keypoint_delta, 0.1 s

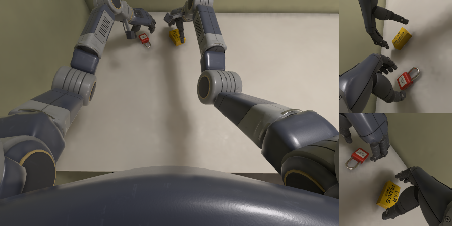R 33 579 623, -1 100 3, -44 -3 90, 96, tips 15 -9 124, 21 102 125, 4 104 125, -13 104 122, -28 101 104. L -120 582 617, -13 96 26, -89 0 -46, 63, tips 15 -8 124, 21 -85 125, 4 -86 125, -13 -86 122, -27 -87 109. Base. Head 0 69. Camera 632, 0 93 36, 100 0 0

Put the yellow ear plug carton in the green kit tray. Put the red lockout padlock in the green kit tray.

R500516501499499499499499500t500500500i500501500m500500500r500500500l500499501 L499515500505500502497500498t500499500i500500500m500500500r500501500l500500500 B500500500
